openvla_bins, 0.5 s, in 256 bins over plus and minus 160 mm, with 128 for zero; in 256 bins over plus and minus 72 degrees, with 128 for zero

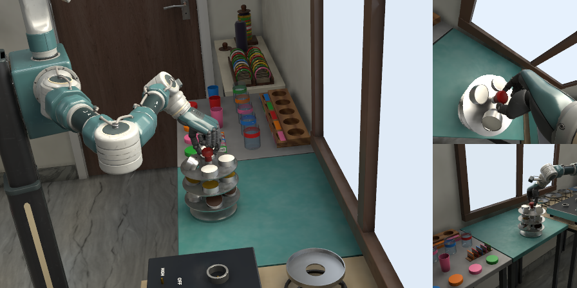R -25 18 1606, 9 89 45, 98 -1 -19, 16, tips 16 25 124, 15 68 125, 6 44 71, -10 40 63, -21 40 57. Base. Camera 1745, -9 -89 -46

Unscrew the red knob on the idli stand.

128 127 129 121 53 90 2 128 129 127 128 126 128 128 128 124 128 128 124 128 129 126 128 128 128
